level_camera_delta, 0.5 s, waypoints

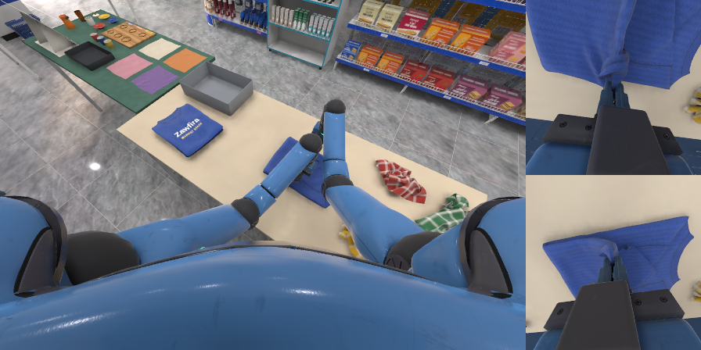R 273 699 538, 0 100 0, 83 0 -56, 8. L 160 698 370, 0 100 0, 83 0 -55, 8. Base. Head 0 62. Camera 811, 0 88 47, 100 0 0

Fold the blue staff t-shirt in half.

R499500501500500500497 L499500501500500500496 B472459501
